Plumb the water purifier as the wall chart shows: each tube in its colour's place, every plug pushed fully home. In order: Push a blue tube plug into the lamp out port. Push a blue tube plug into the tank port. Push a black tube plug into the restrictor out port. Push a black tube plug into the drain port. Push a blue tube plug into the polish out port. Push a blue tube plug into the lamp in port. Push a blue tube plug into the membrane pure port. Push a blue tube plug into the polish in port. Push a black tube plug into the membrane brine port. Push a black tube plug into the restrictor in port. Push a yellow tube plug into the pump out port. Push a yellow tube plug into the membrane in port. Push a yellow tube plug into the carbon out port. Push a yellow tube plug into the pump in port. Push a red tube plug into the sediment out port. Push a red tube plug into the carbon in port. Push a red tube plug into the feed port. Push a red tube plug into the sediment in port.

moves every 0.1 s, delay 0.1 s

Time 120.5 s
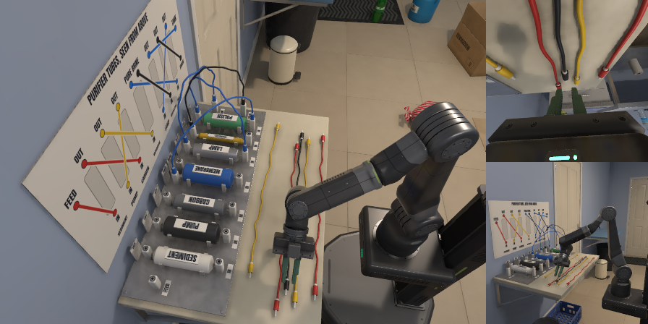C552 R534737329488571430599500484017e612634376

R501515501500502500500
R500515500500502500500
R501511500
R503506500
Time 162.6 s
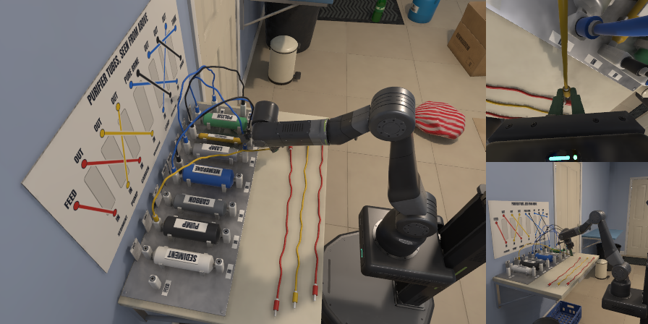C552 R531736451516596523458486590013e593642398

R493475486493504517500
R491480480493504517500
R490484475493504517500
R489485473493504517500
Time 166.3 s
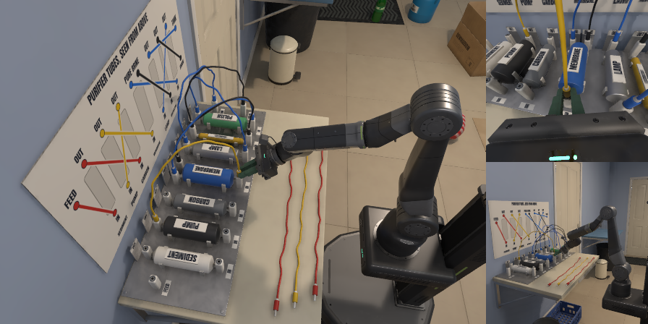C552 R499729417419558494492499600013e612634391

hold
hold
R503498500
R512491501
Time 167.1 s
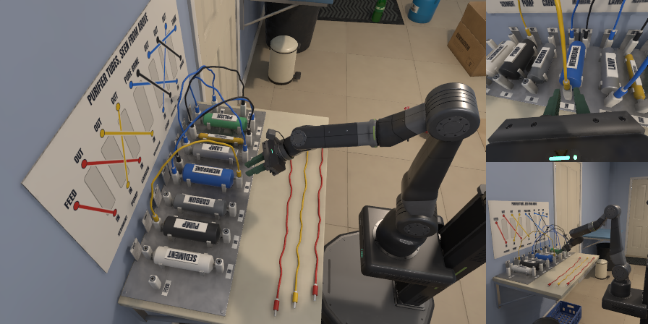C552 R507723417422562494494502600025e622631388

R524496487489510489500
R518500479489511489500
R514502474489511490500
R511503472489511490500
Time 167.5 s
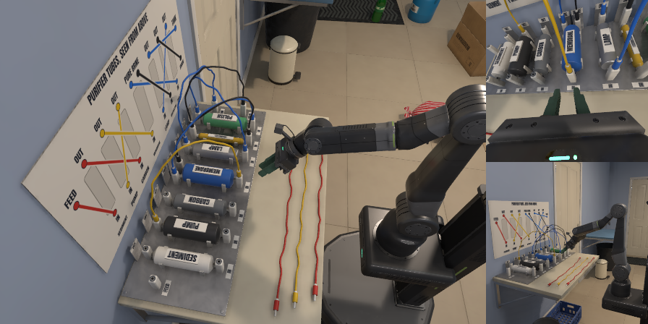C552 R518721413431572494512518598025e631630385

R510503471488511489500
R509503470488510490500
R509503470488510490500
R509503470488510490500
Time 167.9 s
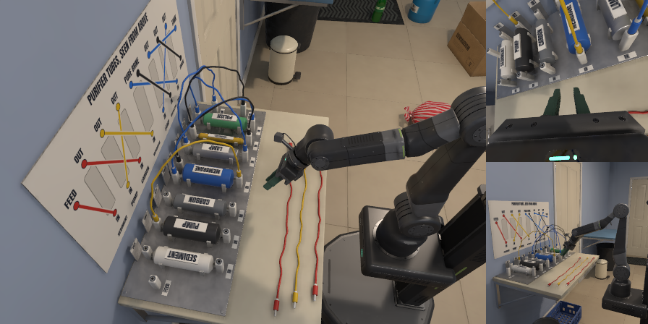C552 R522723400442581492531531590025e634630383

R508502470489510490500
R508502470489510489500
R507503470488510489500
R507503470488510490500
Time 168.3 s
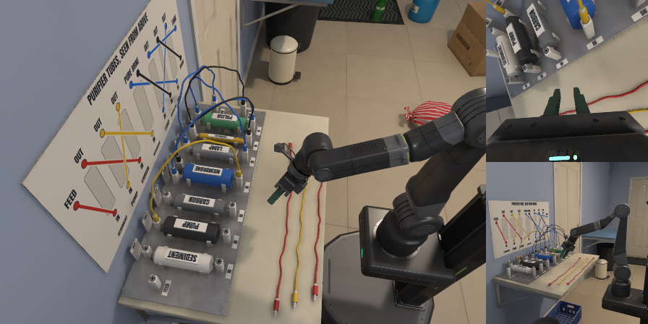C552 R526724387454587485550539577025e634630382

R508502470489510490500
R508502469489510490500
R508502469488511490500
R508502470488510490500
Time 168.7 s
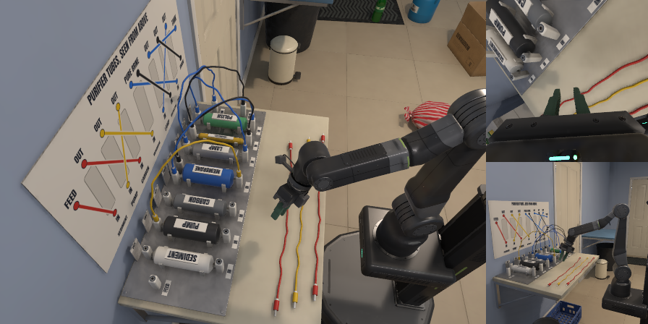C552 R529725373464590477567542561025e632630381

R508501470489510490500
R507501469489510489500
R507501469488510489500
R507501470488510490500
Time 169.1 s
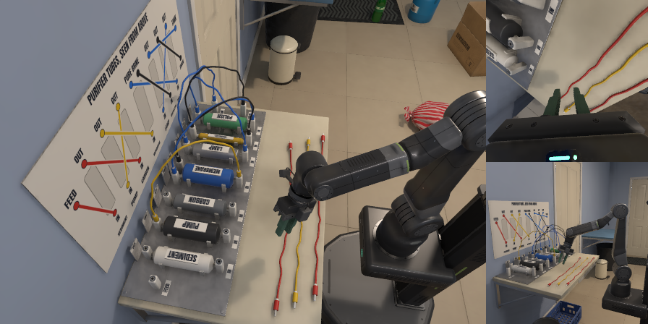C552 R532726359474590466582539541025e630630380

R508501470488510490500
R508501469489510490500
R507501469489510490500
R507502470488510490500
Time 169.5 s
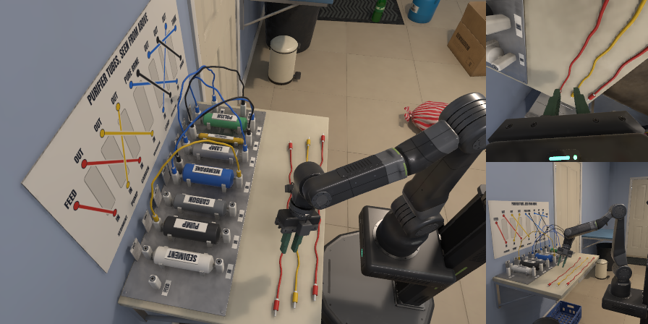C552 R535727346482587454593531521025e627630379

R507503470488510490500
R507504471489511490500
R506506471489511490500
R506510473488510490500
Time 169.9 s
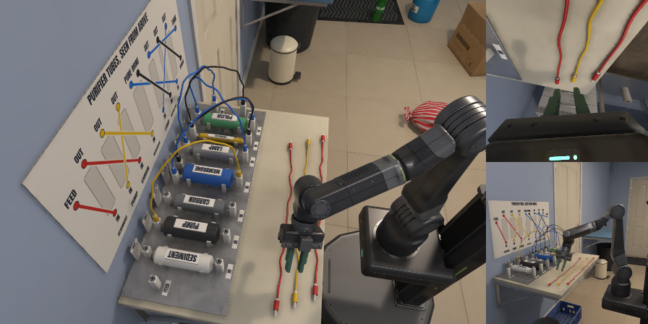C552 R538728332486580442598518501025e624631377

R505513476489509490500
R504516483491508492500
R503517490494505495500
R502511496497502498500
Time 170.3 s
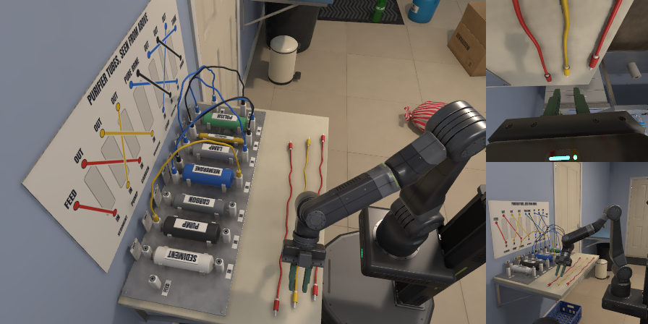C552 R540734321488572432599502485025e618632375

R501504499
R501500500
hold
hold
hold
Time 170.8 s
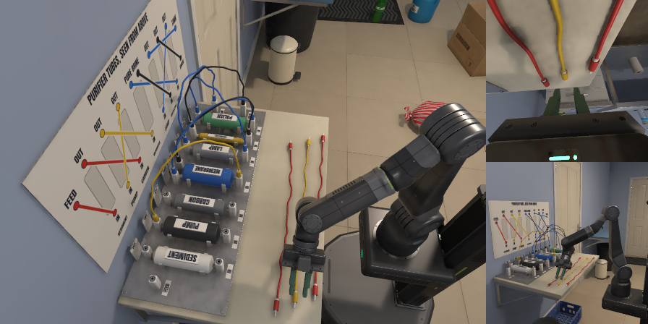C552 R540737320488571430599500483025e616633374

hold
R500500501
hold
R501500501
R501499501
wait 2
R500508501
R500516501
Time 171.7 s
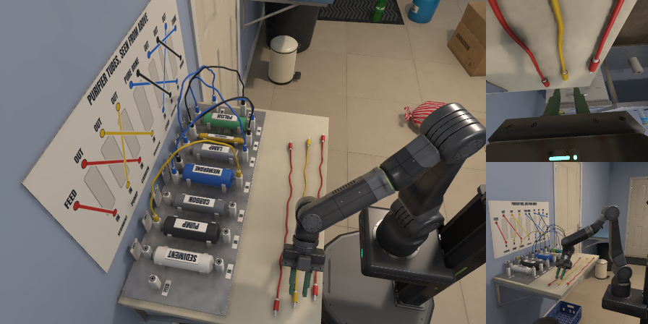C552 R540737320488571430599500483025e616633374

R500517500
R500513500
R500510501
R501508501
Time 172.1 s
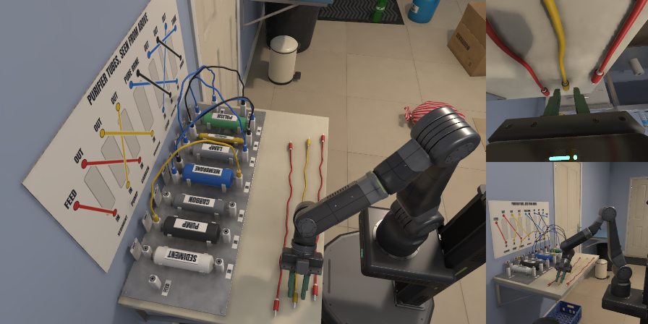C552 R540744320488571430599500483025e611634372

hold
hold
hold
R500499501499500500475
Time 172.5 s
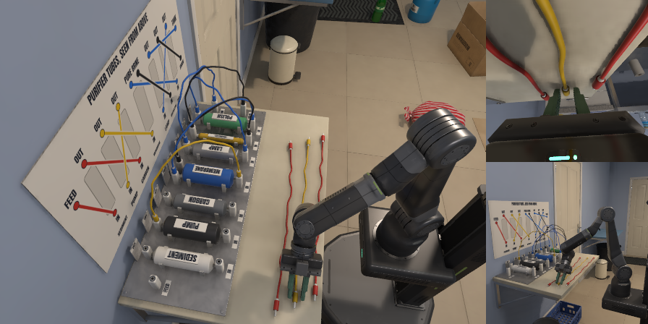C552 R540746320488571430599500483025e609635372

hold
R501500500500500500500
R501500500
hold
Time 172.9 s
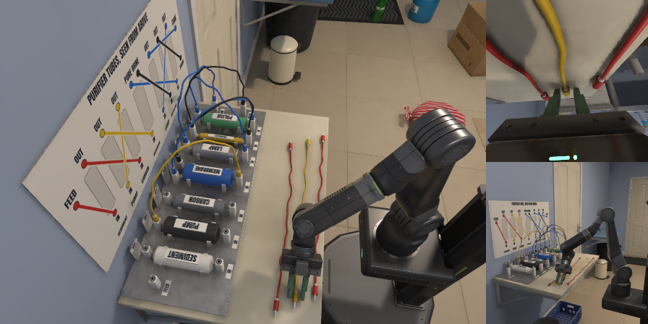C552 R540746320488570430599500483016e609635372

hold
R500493496
R499482489502499501500
R498472481506497502500
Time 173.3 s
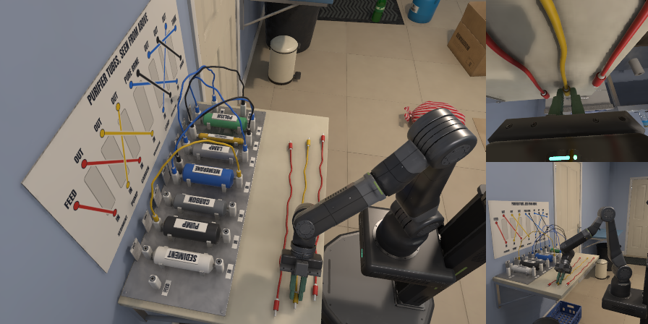C552 R539744319488571430599500483013e610635372

R497466474510495504500
R495465468513493505500
R493468464514492505500
R482475471514493506500
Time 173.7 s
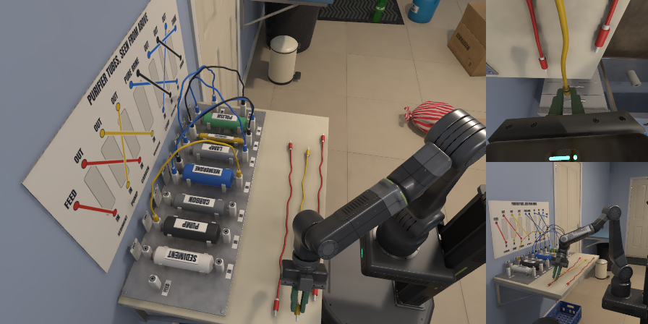C552 R537730307490581442599508493013e617633370

R465483488514493506500
R453488505514492505500
R449490516515492505500
R450491522515493506500
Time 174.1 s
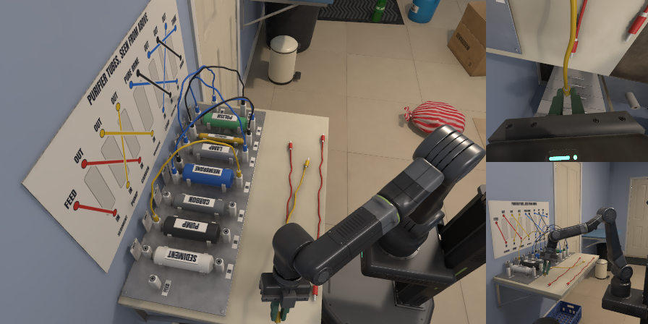C552 R521723303489591460599515507013e610636362

R451491524515493506500
R452491526514493506500
R452491527514492506500
R453491530515492506500
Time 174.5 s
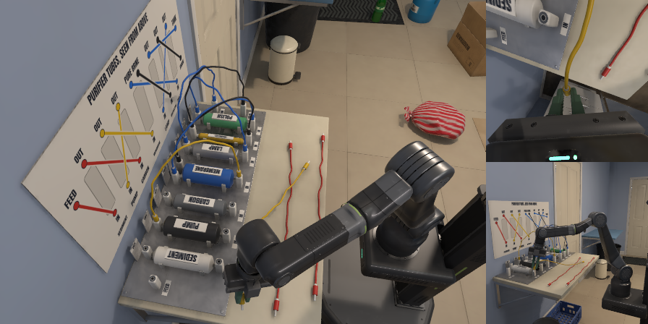C552 R499719314484597479595520522013e596643356

R455492533515493506500
R457493536515493506500
R460494539515492506500
R462496541515492506500
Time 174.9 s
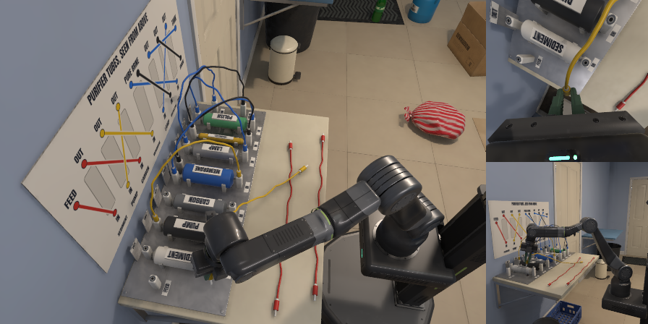C552 R479716329478598500590521538013e582652354

R464496544515493506500
R467497547515493506500
R471498549515492506500
R474499550515492506500
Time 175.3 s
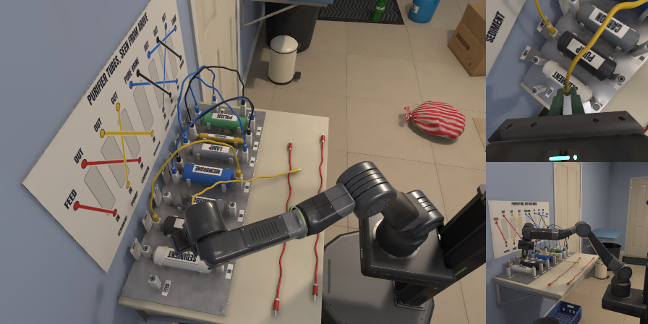C552 R463715349469593518583517552013e572659355

R476499552515492506500
R477501553515493506500
R478502553515493506500
R480504550515492506500
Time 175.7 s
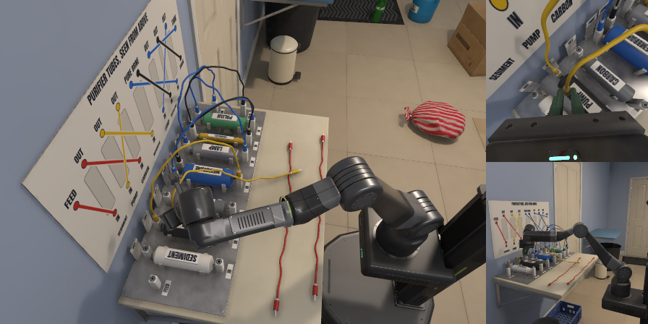C552 R452715371459584534576511565013e568661361

R481505547514492505500
R483506542512494505500
R486507535509495504500
R490508526506497503500
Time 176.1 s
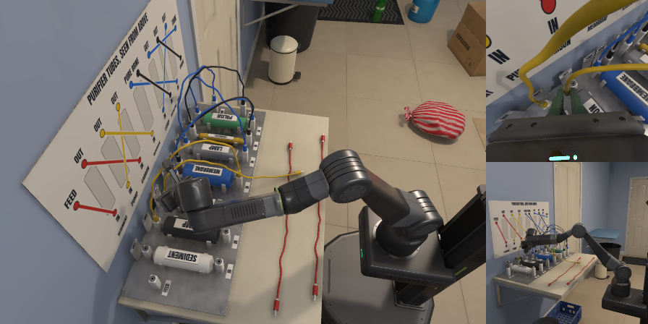C552 R443717391449573545568502573013e564663367

R494509519
R496507511
R499503506500499500500
hold
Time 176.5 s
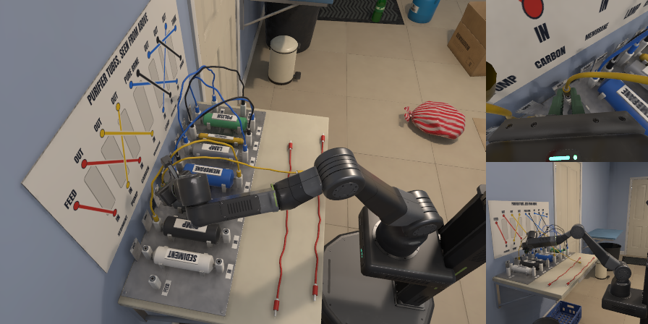C552 R440721398447571547567500574013e562665371

R502499500500500500500
hold
hold
hold
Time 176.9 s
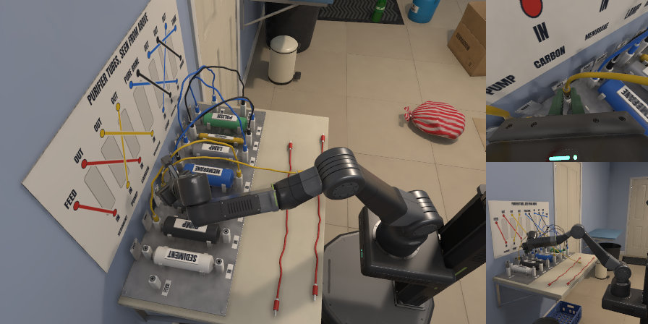C552 R440721398447571547566500575013e562665371

hold
hold
R501503500501500500500
R501507500501500501500
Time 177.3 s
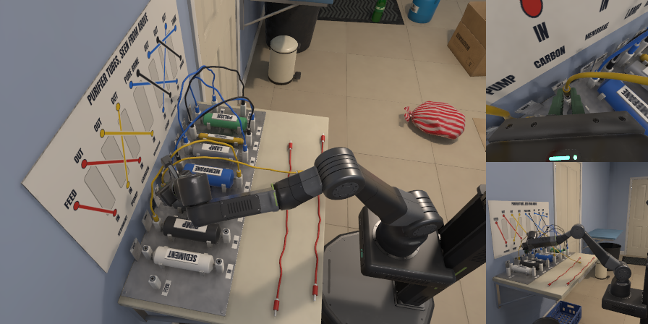C552 R440721398447571547566500575013e562665371

R501509500501500501500
R501509501
R500511501
R500513501
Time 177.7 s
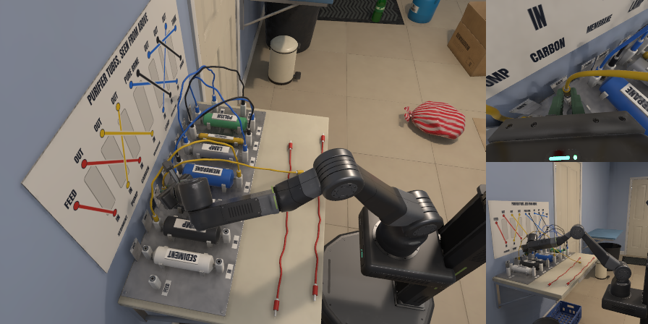C552 R440725398447570548566500575013e561666371

R500516502
R499516502
R499516502
hold
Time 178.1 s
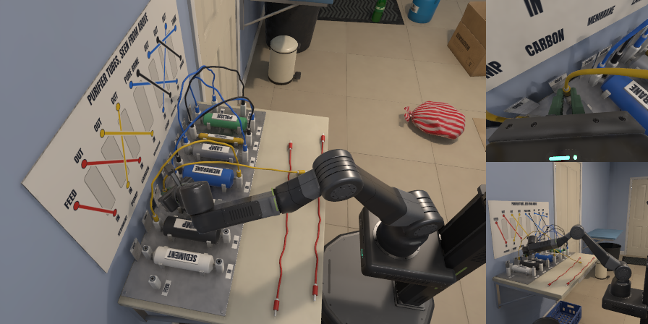C552 R440728398446568549566500575013e560667371

hold
R500506501
R501502500499500498512
R501500500
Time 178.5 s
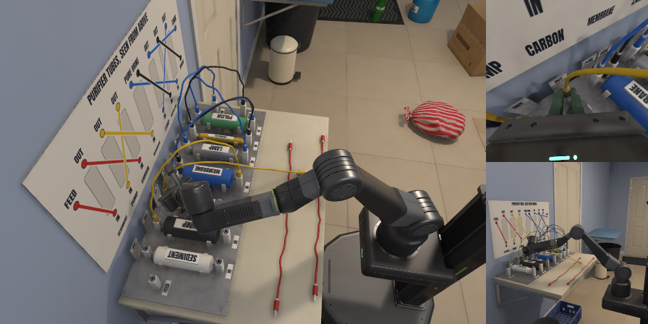C552 R440728398446569549566500575013e560667371

hold
hold
hold
R502498501
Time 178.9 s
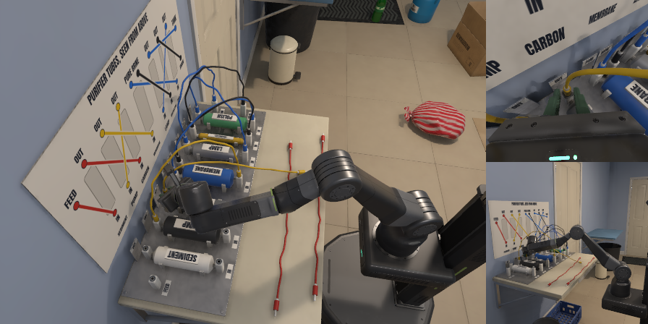C552 R440729398447569548566499575025e560667371

R503497499
R509490492
R516482484499499499500
R522478474498496494500
